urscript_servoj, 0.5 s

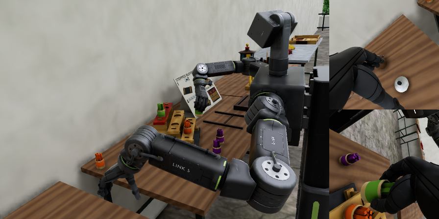R joints 85 66 -83 111 127 -73 -100, 422 -185 213, 27 26 -93, -67 74 1, 34, tips 13 15 104, 18 61 105, 3 61 105, -10 55 102, -24 55 92. L joints 121 106 -104 101 88 -71 -4, 400 550 251, 0 0 -100, -100 0 0, 81, tips 13 10 103, 18 -89 104, 3 -90 105, -11 -90 102, -24 -88 86. Torso joints 736. Base. Camera -9 1044 728, 43 -83 -36, -90 -42 -9
servoj([1.4838, 1.1565, -1.4483, 1.9438, 2.2188, -1.2766, -1.7383]) # right
rq_move(149) # right
set_thumb([0.013, 0.015, 0.104]) # right
set_index([0.018, 0.061, 0.105]) # right
set_middle([0.003, 0.061, 0.105]) # right
set_ring([-0.010, 0.055, 0.102]) # right
set_little([-0.024, 0.055, 0.092]) # right
servoj([2.1179, 1.8436, -1.8115, 1.7690, 1.5289, -1.2368, -0.0707]) # left
rq_move(0) # left
set_thumb([0.013, 0.010, 0.103]) # left
set_index([0.018, -0.089, 0.104]) # left
set_middle([0.003, -0.090, 0.105]) # left
set_ring([-0.011, -0.090, 0.102]) # left
set_little([-0.024, -0.088, 0.086]) # left
set_torso([0.736])
set_base([0.000, 0.000, 0.0000])

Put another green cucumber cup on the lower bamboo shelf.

servoj([1.5405, 1.1132, -1.5855, 1.5446, 2.2806, -1.3724, -1.9937]) # right
rq_move(196) # right
set_thumb([0.014, 0.029, 0.102]) # right
set_index([0.018, 0.052, 0.103]) # right
set_middle([0.003, 0.055, 0.103]) # right
set_ring([-0.010, 0.054, 0.102]) # right
set_little([-0.024, 0.056, 0.092]) # right
